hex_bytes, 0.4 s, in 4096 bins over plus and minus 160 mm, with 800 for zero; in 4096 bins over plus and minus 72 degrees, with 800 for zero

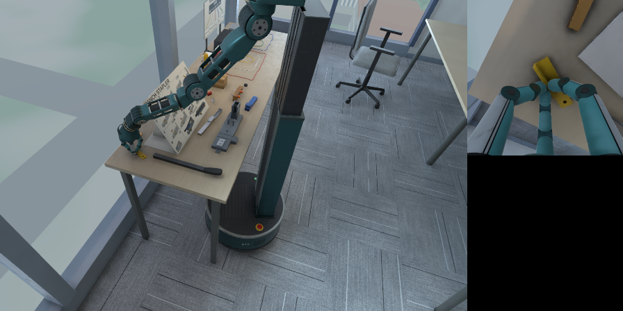R -412 1004 956, 1 100 0, 99 -1 -16, 2, tips 0 -6 152, 12 7 151, -7 4 151. Base. Camera 1024, 5 72 69, 100 -7 0

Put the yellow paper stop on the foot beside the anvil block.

80080077B800800800FFF8007E08098238168107D2812812800800800
